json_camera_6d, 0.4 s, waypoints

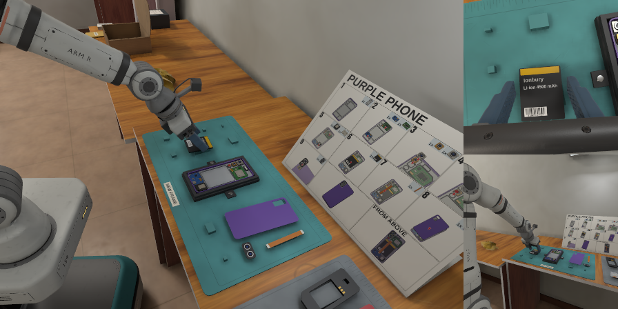R -89 -43 778, 46 52 72, 37 63 -68, 62. Base. Camera 513, 6 -75 -66
{"arm": {"position": [-0.089, -0.043, 0.778], "rotation": [0.812, -0.576, -0.097, 0.366, 0.631, -0.684], "gripper": 0.062}, "base": [0.000, 0.000, 0.000]}

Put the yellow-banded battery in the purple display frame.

{"arm": {"position": [-0.089, -0.040, 0.781], "rotation": [0.812, -0.576, -0.097, 0.366, 0.631, -0.684], "gripper": 0.062}, "base": [0.000, 0.000, 0.000]}
